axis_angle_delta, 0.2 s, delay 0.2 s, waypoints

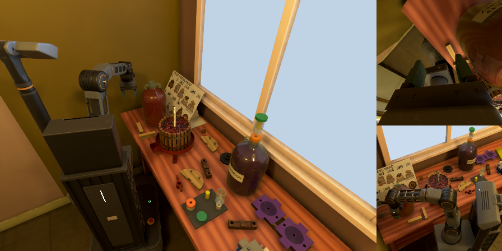R 424 -130 224, 1 0 -100, -15 -99 0, 65. Base. Camera -800 -256 874, 77 -17 -61, -21 -98 2

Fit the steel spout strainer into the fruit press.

position: 6.8 -2.9 -4.3; rotation: -0.05 -0.08 -1.00 26.1
base: 0.0 0.0 0.0
